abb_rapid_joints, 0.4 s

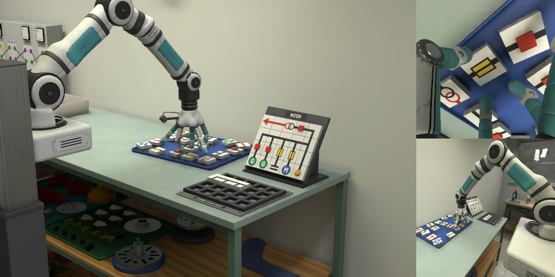R joints 4 44 93 0 43 -6, 640 -38 913, 0 0 -100, 100 5 0, 61, tips 0 -38 147, 112 -36 130, 23 31 147, -23 31 147, -113 -37 129. Torso joints 744. Base. Camera -882 -1652 1574, 68 68 -27, 70 -71 -1
MoveAbsJ [3.8,44.5,92.7,-0.2,42.6,-6.4], vmax, fine, tool0;
g_MoveTo 61.5;
Set_thumb [0.0,-38.4,146.6];
Set_index [111.7,-36.3,130.3];
Set_middle [22.9,31.5,146.6];
Set_ring [-23.0,31.5,146.7];
Set_little [-113.2,-36.9,128.8];
Set_torso [744.2];
Set_base [0.0,0.0,0.0];

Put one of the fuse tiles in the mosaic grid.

MoveAbsJ [3.9,44.9,92.5,-0.2,42.4,-6.7], vmax, fine, tool0;
g_MoveTo 61.2;
Set_index [113.7,-36.9,128.2];
Set_middle [23.4,32.0,146.8];
Set_ring [-23.5,32.0,146.9];
Set_little [-113.0,-37.1,129.0];
Set_base [0.2,-0.1,0.0];
